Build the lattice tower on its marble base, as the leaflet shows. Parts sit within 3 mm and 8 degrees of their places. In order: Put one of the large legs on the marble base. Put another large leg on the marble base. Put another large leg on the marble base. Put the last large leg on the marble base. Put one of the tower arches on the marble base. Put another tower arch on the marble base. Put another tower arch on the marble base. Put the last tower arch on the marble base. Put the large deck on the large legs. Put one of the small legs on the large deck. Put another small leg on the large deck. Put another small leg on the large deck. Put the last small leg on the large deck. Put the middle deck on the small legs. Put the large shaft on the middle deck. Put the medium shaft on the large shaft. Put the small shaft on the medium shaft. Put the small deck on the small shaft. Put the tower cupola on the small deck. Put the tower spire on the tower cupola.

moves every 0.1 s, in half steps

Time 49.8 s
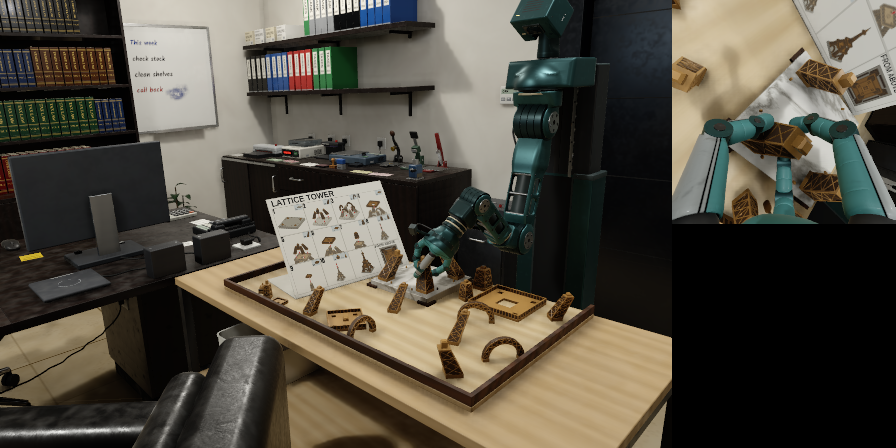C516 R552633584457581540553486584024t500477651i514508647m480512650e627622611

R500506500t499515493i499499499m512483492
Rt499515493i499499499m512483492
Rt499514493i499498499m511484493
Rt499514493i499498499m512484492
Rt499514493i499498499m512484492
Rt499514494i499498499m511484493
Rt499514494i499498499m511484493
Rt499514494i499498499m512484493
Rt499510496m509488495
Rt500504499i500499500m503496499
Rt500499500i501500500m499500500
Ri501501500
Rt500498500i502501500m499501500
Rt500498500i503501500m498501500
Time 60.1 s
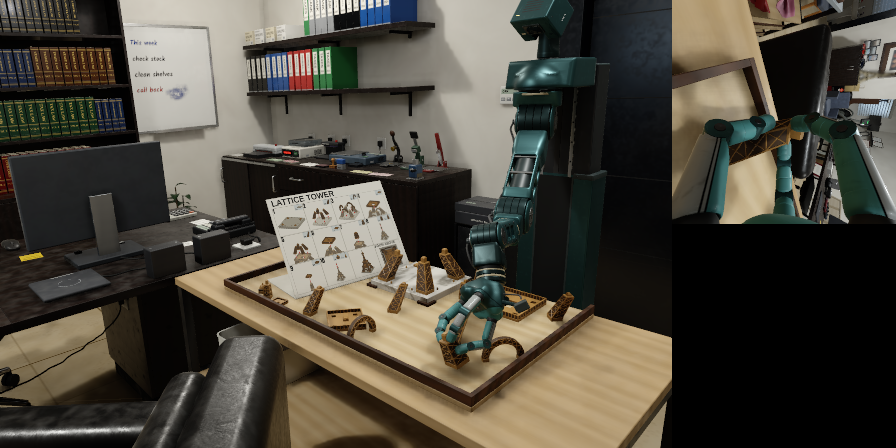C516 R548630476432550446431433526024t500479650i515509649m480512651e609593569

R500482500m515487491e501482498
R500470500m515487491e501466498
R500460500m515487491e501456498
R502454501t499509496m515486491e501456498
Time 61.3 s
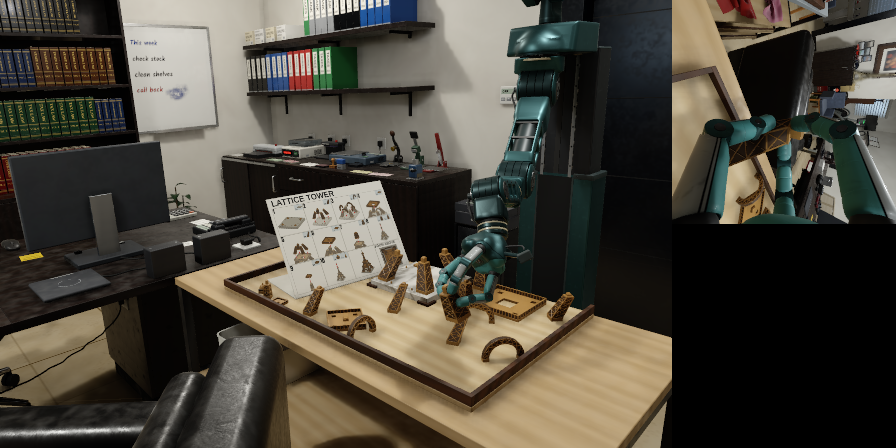C516 R548604476432550446431433526024t500480649i516509649m480512651e609568568

R501458503t499510496i494496498m515484490e500460500
R502460501t499510495i495496498m515484490e500458500
R500458500t499510495m515483490e500456500
R500458500t499510495m515483490e501456498
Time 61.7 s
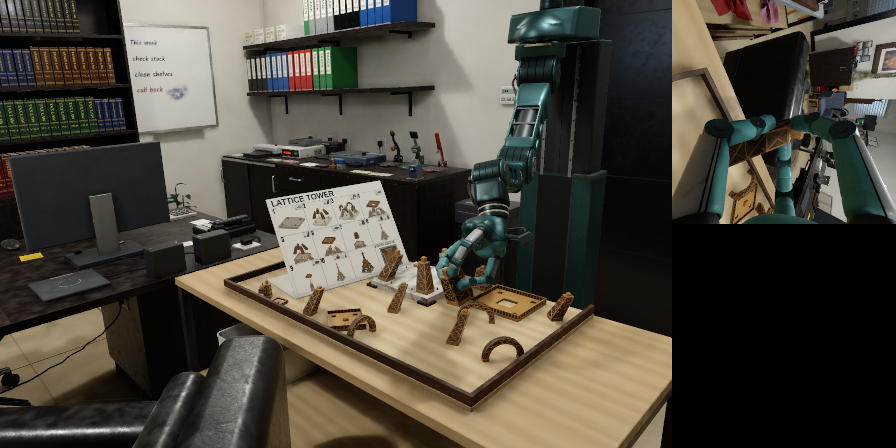C516 R548595476432550446431433526024t500480649i516509650m480511651e609559568

R500454500t499510495i495497498m515483490e500456500
R500460500t499510495m515483489e500456500
R500468500t499510495i496497498m515483489e500458500
R500480500t499511495i496497498m515482489e500470500
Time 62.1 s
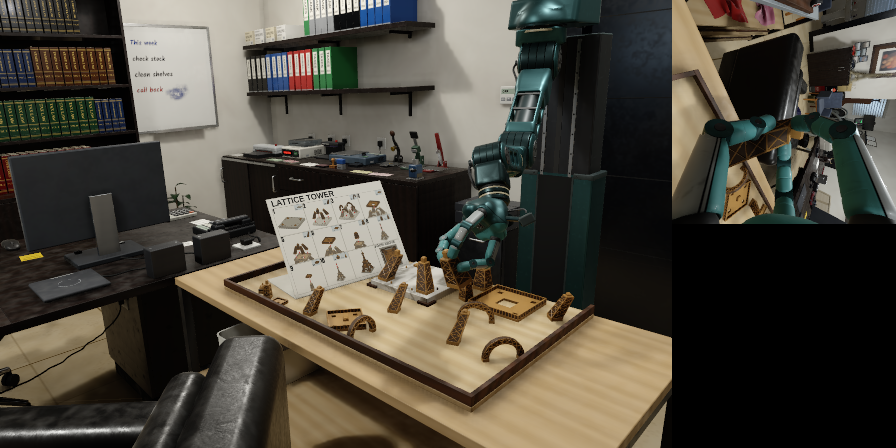C516 R548587476432550446431433526024t500480649i516509650m480511651e609550568

R502490501t499511495i496497498m515482489e500486500
Rt499511495i496497498m515482489e500498500
R500498500t499511495i497497498m515482489
Rt499511495i497497499m515482489
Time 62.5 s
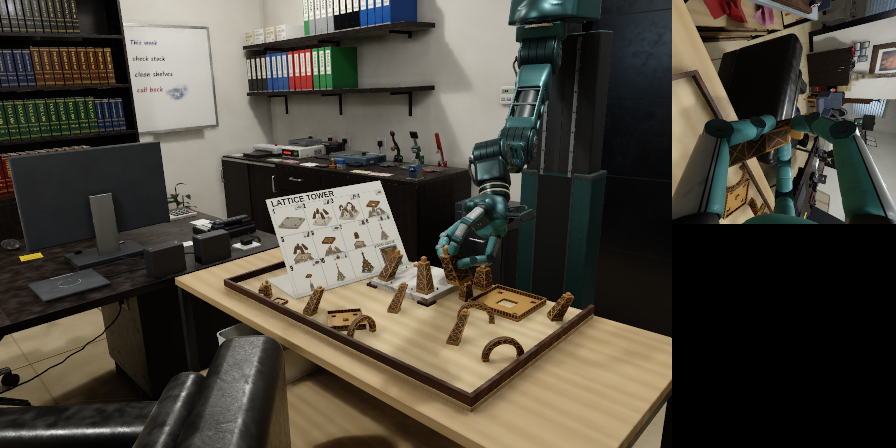C516 R548586476432550446431433526024t500480649i516509650m480511651e609548569

Rt499511495i497497499m515482489
R499498502t499511495i497497499m515482489
R499500509502500501500t499511495i497497499m515482489
R499502518t499511495i497497499m515482489
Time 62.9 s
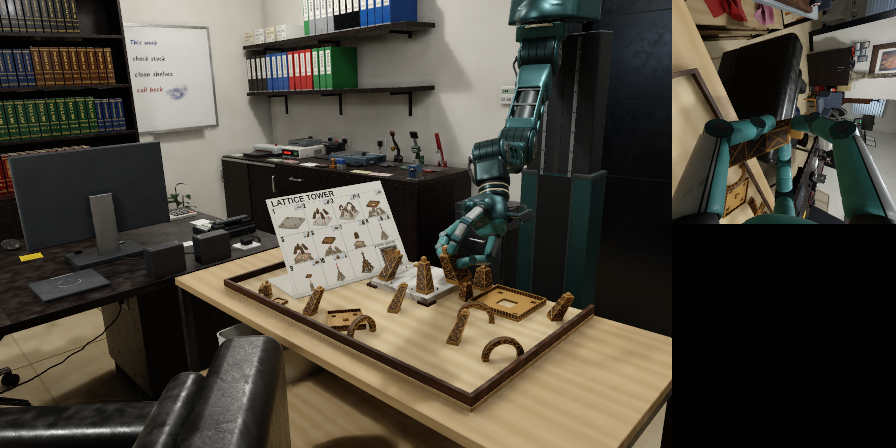C516 R548586478432550447431432525024t500480649i516509650m480511651e609548569

R496506533502498501500t499511495i497497499m515482489
R494508548500494500500t499511495i497497499m515482489
R493512573501490498500t499511495m515482489
R493512594500488500500t499511494i497497498m515482489
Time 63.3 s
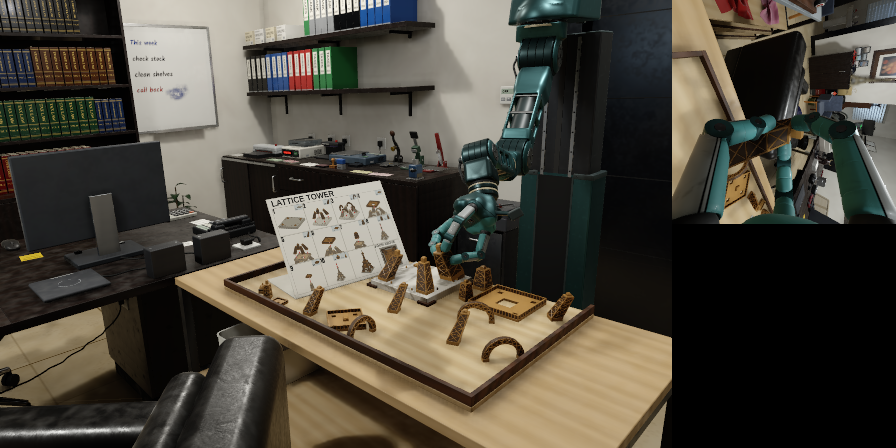C516 R547588490435550443429433521024t500480649i516509650m480511651e610556577

R494514611500486504500t499511494i497497498m515482489
R495514621500484507500t499511494i497497498m515482489
R498512623500484507500t499511495i497497499m515482489
R501512622500486507500t499511495i498497499m515482489
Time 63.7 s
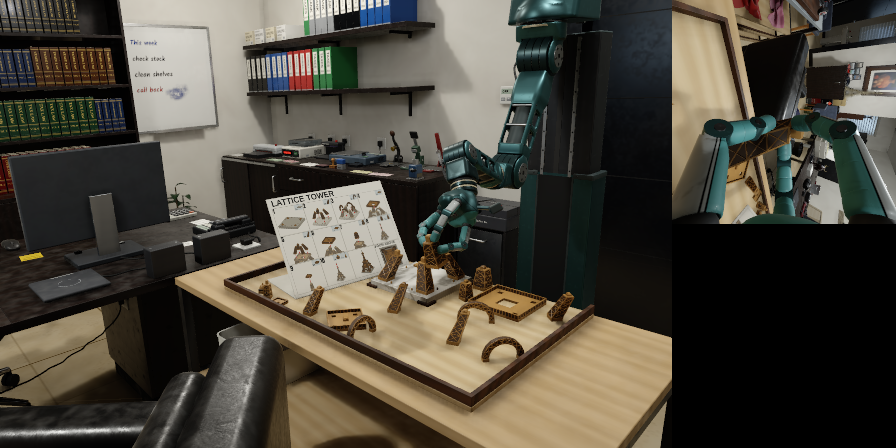C516 R547591515440547436430429513024t500480649i516509650m480511651e614569596

R503512623500486507500t499511495i498497499m515482489
R503512623501486510500t499511495i497497499m515482489
R504512624501488510500t499511495i497497499m515482489
R505510622501490510500t499511495i497497499m515482489
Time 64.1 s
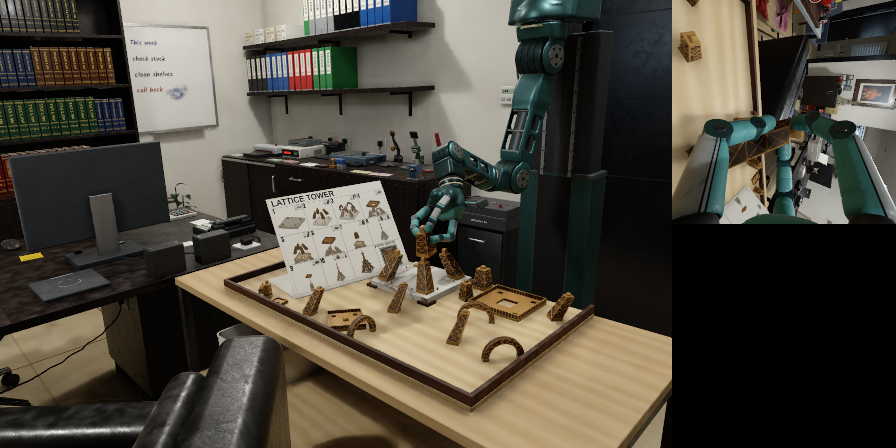C516 R548593542444544430434425506024t500480649i516509650m480511651e622576613

R505510622502492508500t499511495i498497499m515482489
R507512624500494507500t499511495i498497499m515482489
R510514623499496509500t499511495i498497499m515482489
R511516621501498510500t499511495i498497499m515482489
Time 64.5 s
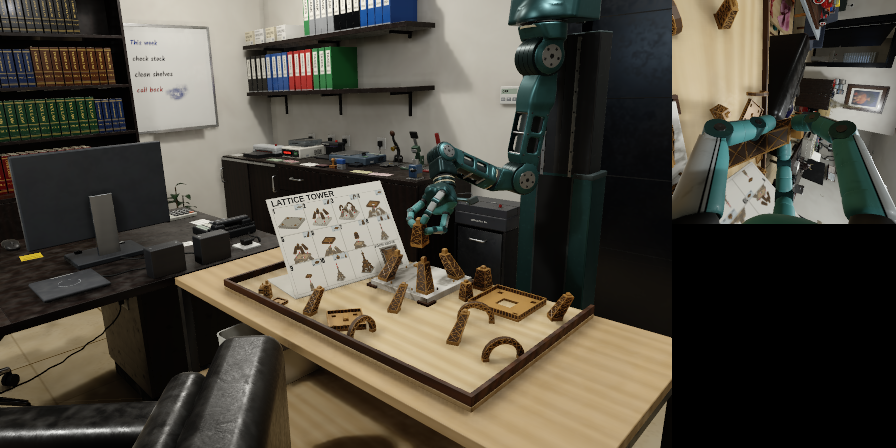C516 R550596568444540427439421503024t500480649i516509650m480511651e631579623

R514520620502500508500t499511495i498497499m515482489
R514526620500502507500t499511495i498497499m515482489
R515530619499504509500t499511495i498497499m515482489
R516536617499506506500t499511495i498497499m515482489
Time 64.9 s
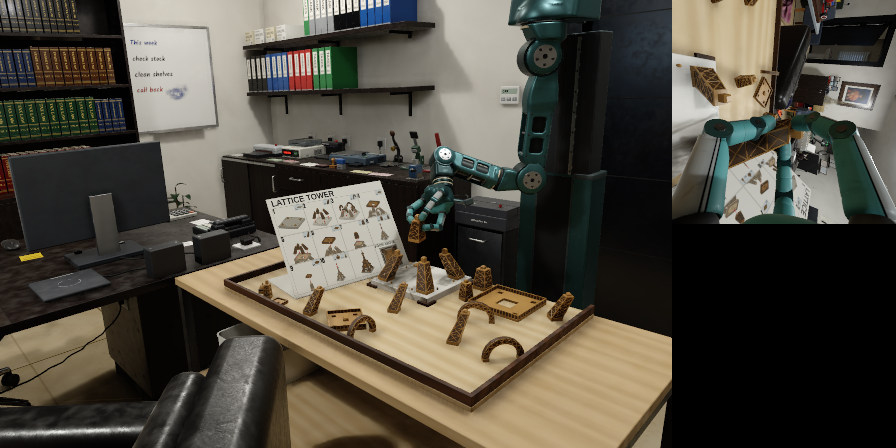C516 R553601594441536428444417504024t500480649i516509650m480511651e640580626

R518544614497508505500t499511495i498497499m515482489
R518550606497510505500t499511495i498497499m515482489
R516558589497510505500t499511495i498497499m515482489
R514562569496508502500t499511495i498497499m515482489
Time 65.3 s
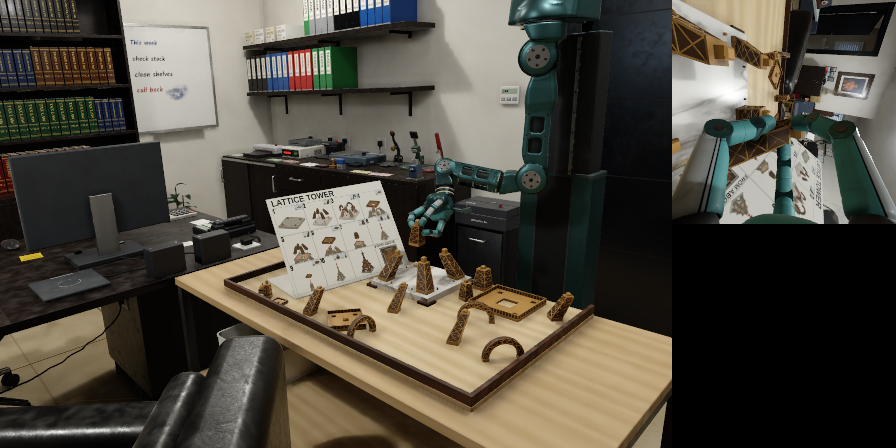C516 R557612615436531430448415510024t500480649i516509650m480511651e643580626

R510564546t499511495i498497499m515482489
R505558526500504500500t499511495i498497499m515482489
R503544511500502500500t499511495i498497499m515482489
R502528504t499511495i498497499m515482489
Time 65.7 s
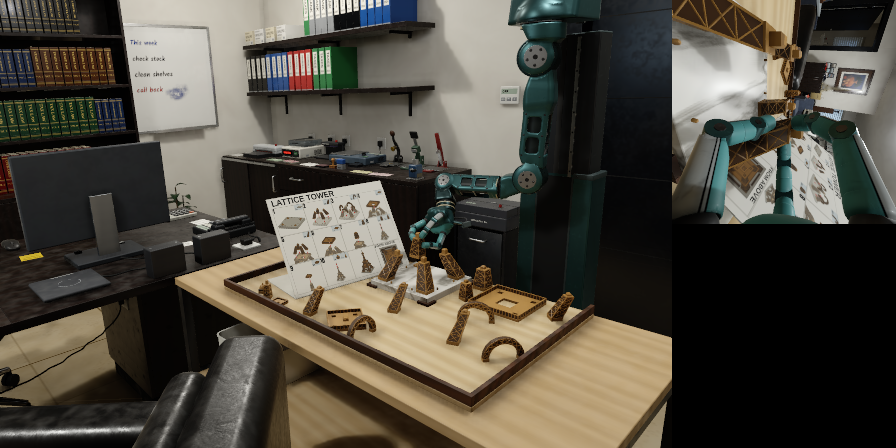C516 R558623620435530431448415512024t500480649i516509650m480511651e642580627

R502512501t499511495i498496499m515482489
Rt499506498i503499501m510488494
R500500500t499506498i503499501m510488494
Rt499508497i500498500m511486493
